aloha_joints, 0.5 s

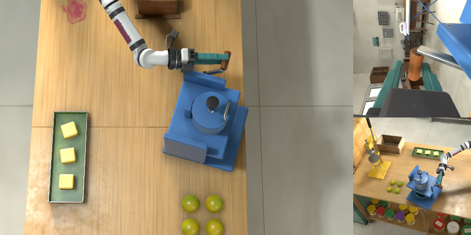R joints -79 67 41 71 67 -30, -74 714 275, -73 66 -18, 9 -16 -98, 33. Camera 487 1089 1954, -19 -20 -96, -71 71 -1
[-1.386, 1.177, 0.709, 1.233, 1.174, -0.521, 0.41]

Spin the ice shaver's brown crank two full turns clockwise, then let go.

[-1.402, 1.291, 0.505, 1.186, 1.161, -0.410, 0.41]
